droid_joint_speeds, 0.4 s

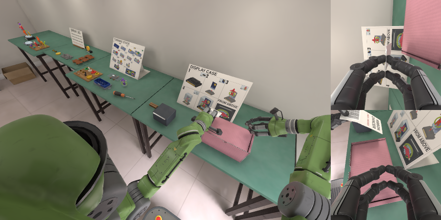R joints 10 27 51 26 88 -119 53, 671 -119 175, 17 71 -68, 97 -24 0, 0, tips 18 -7 146, 18 6 146, -18 9 146, -18 -4 146. L joints -18 -17 34 109 6 -65 29, 607 74 218, 94 -12 -32, -32 2 -95, 0, tips 18 5 146, 18 -6 147, -18 -7 146, -18 4 146. Torso joints 653. Base. Head 31 46. Camera 102 41 721, 59 36 -72, 52 -86 0

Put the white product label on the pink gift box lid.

[0.00, 0.00, 0.01, 0.00, 0.01, -0.01, 0.01, 1.00, 0.000, 0.000, 0.000, 0.000, 0.000, 0.000, 0.000, 0.000, 0.000, 0.000, 0.000, 0.000, -0.64, 0.32, -0.06, -0.37, -0.74, -0.17, 0.78, 1.00, 0.000, 0.000, 0.000, 0.000, 0.000, 0.000, 0.000, 0.000, 0.000, 0.000, 0.000, 0.000, -0.005, 0.000, 0.000, 0.000, 0.00, 0.00]
